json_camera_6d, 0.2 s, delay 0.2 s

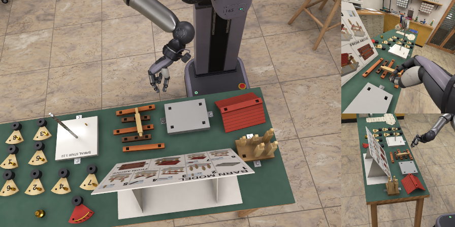R -34 -83 923, 12 86 50, -99 11 5, 2, tips 12 28 105, 13 50 106, 6 37 61, -9 34 54. Base. Camera 958, -9 -43 -90
{"arm": {"position": [-0.034, -0.083, 0.923], "rotation": [0.015, 0.497, -0.867, -0.992, 0.114, 0.048], "gripper": 0.002, "thumb": [0.012, 0.028, 0.105], "index": [0.013, 0.050, 0.106], "middle": [0.006, 0.037, 0.061], "ring": [-0.009, 0.034, 0.054]}, "base": [0.000, 0.000, 0.000]}

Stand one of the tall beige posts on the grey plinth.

{"arm": {"position": [-0.092, -0.057, 0.962], "rotation": [0.034, 0.329, -0.944, -0.984, 0.176, 0.026], "gripper": 0.011, "thumb": [0.012, 0.023, 0.105], "index": [0.013, 0.056, 0.106], "middle": [0.006, 0.037, 0.061], "ring": [-0.009, 0.034, 0.055]}, "base": [0.000, 0.000, 0.000]}
